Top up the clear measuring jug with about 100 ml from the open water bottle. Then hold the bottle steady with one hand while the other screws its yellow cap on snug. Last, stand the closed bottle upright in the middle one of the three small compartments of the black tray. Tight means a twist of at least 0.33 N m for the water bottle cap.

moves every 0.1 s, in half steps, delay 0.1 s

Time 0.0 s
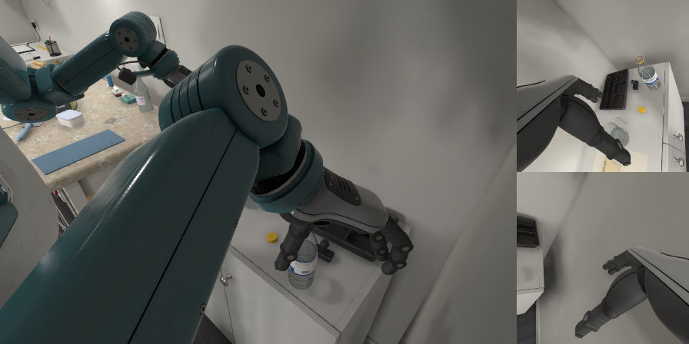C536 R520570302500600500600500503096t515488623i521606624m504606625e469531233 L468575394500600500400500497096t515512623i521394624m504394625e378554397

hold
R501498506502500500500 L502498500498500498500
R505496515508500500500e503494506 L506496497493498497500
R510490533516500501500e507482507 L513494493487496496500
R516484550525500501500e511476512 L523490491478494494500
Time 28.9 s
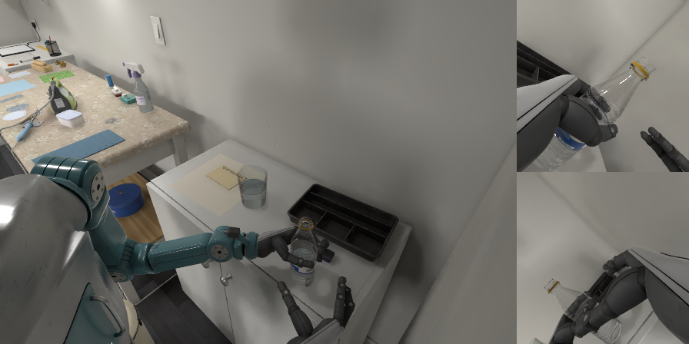C536 R523628329497500600600500503096t515490624i521603625m504604625e452646229 L528635351573501432432503427021t516474623i521435624m504442625e406653365

Rt500506501i500494501m500495500 Lt500501500i500499500m500499500
Rt500502500i500499500m500499500 Lt500501500i500499500m500498500
Rt500509502i500496501m500498500 Lt500501500i500499500m500498500
Rt500502500i500499500m500498500 Lt499505500i500495500m500493499
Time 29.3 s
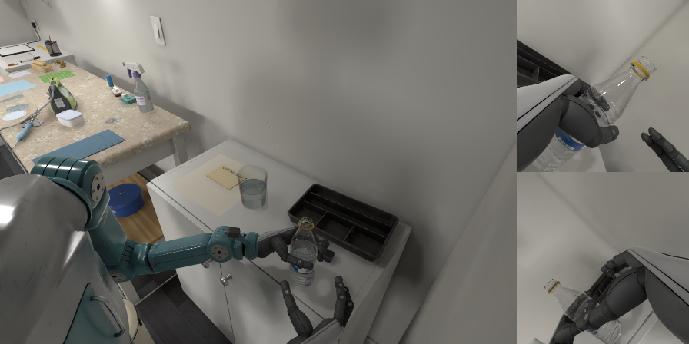C536 R523628329497500600600500503089t515495625i521599626m504600625e452646229 L528635351573502432432503427027t517477623i522431624m504439625e406653365

Rt500506501i500497501 Lt499513501i500487501m500483499
Rt500511501i500493501m500496500 Lt499521501i499479501m500479500
Rt500498499i500500499m500499500 Lt499521501i499474499m500477500
Rt500501500i500500499m500498500 Lt500516500i499474497m500480500
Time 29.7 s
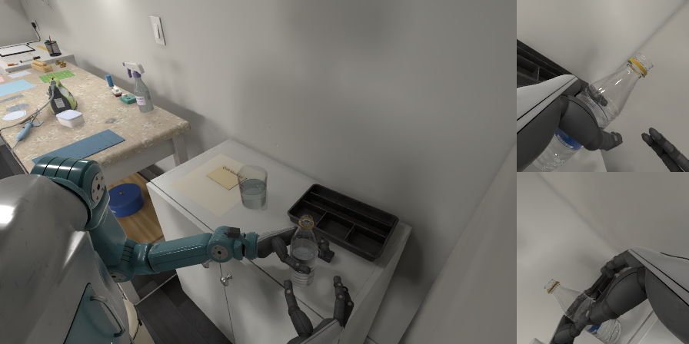C536 R523628329497500600600500503076t515504626i521593627m504597625e452646229 L528636351573502432432503427066t515496624i521411625m504419625e406653365

Rt500492499i500504499m500501500 Lt500506500i500490499m500487500
Lt500501500i500502501
Rt500496499 Lt500498500i500508502
Li500506501
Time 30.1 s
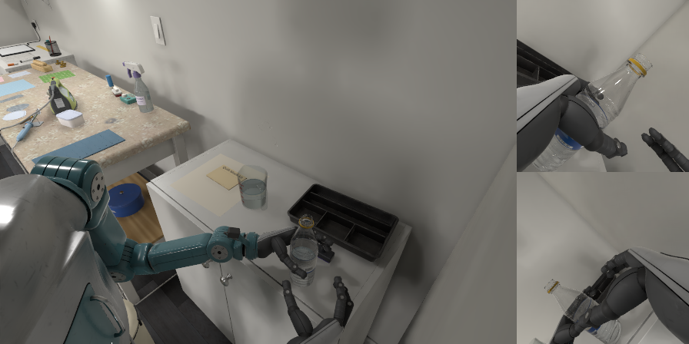C536 R523628329497500600600500503085t515497625i521597626m504597625e452646229 L528636351573501432432503427082t515502624i521403625m504406625e406653365

hold
hold
hold
hold
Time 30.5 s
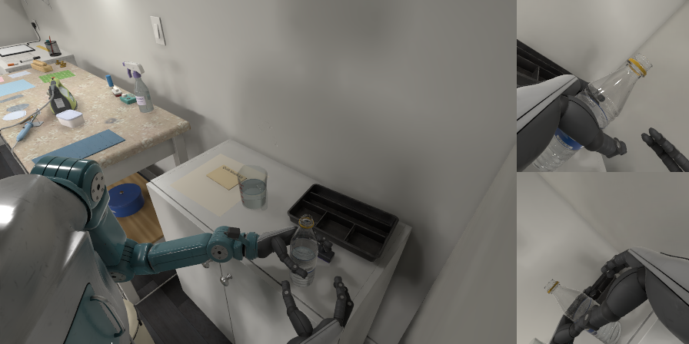C536 R523628329497500600600500503086t515496624i521597626m504598625e452646229 L528635351573501432432503427080t515501624i521406625m504406625e406653365

hold
hold
hold
hold
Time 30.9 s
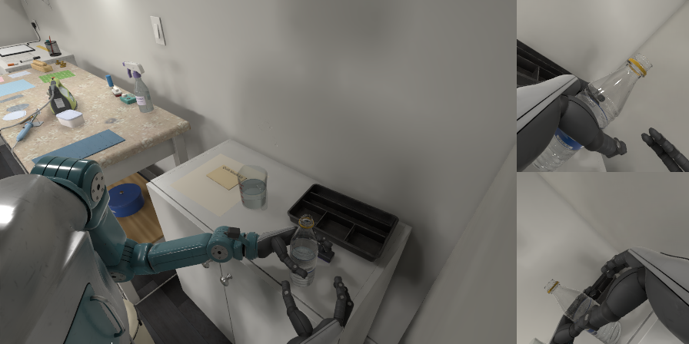C536 R523628329497500600600500503086t515496624i521597626m504598625e452646229 L528635351573501432432503427080t515501624i521406625m504406625e406653365

hold
hold
hold
L498500502
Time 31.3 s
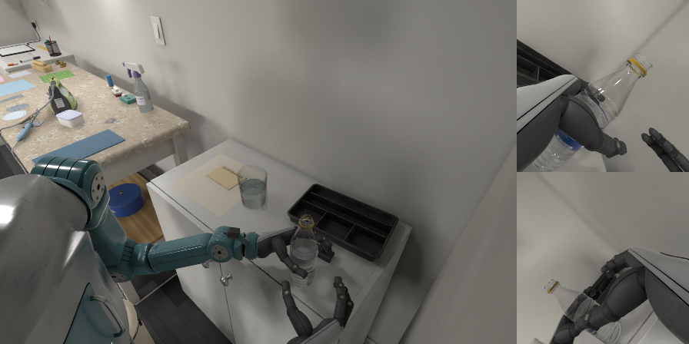C536 R523628329497500600600500503086t515496624i521597626m504598625e452646229 L528635351573501432432503427080t515501624i521406625m504406625e406653365

L490498510
L479498520
L467496531
L462496536
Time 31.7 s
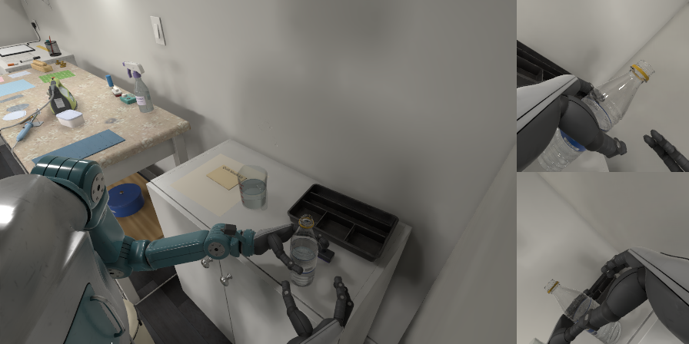C536 R523628329497500600600500503086t515496624i521597626m504598625e452646229 L524635355573502432432503427080t515501624i521406625m504406625e402652369

Re507496493 L472496524
Re515490485
Re519488482 L500500500
R500500502e517490484 L497500505
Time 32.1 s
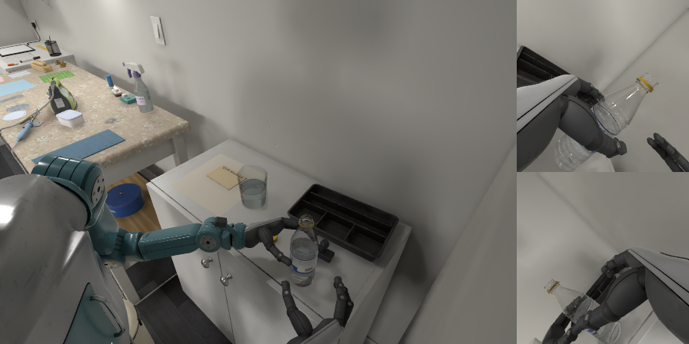C536 R523628329497500600600500503086t515496624i521597626m504598625e454644227 L520635358573502432432503427080t515501624i521406625m504406625e398650373

R500506508e511494496 L469496530
R500514520e504498511 L446494555505502503500
R498526541 L448494557514506509500
R497534560 L470500543523508516500
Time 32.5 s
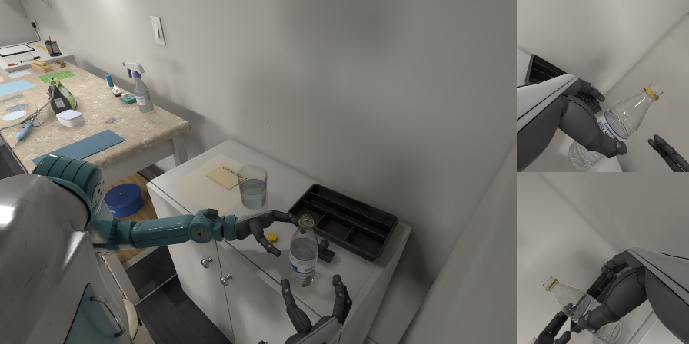C536 R523631334497500600600500503086t515496624i521597626m504598625e456643229 L512634366572507431430504428080t515501624i521406625m504406625e389643384

R498530574 L487506527530508521500
R498518582 L494506520533510522500
R498506582 L498506519530510521500
R499502578 L500508518530508521500
